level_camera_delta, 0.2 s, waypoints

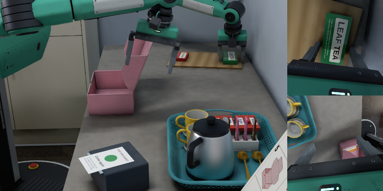R 1 447 1221, -24 97 0, -97 -24 1, 110. L 337 635 1791, 3 97 26, 99 0 -13, 78. Base. Camera 1460, -1 41 91, 100 3 0

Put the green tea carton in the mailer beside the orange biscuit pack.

R500500500500500500500 L500500500500500500496 B500500500
